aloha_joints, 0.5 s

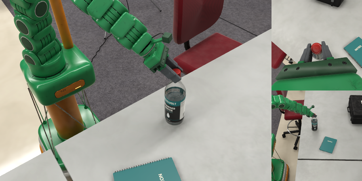R joints -24 4 8 30 30 2 124, 644 296 1054, 52 47 -71, 67 -74 0, 34. Camera 1156 -167 1645, -62 36 -69, 56 83 -7
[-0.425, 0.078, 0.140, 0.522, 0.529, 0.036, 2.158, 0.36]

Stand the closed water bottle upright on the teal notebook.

[-0.385, 0.069, 0.093, 0.507, 0.565, 0.069, 2.196, 0.00]
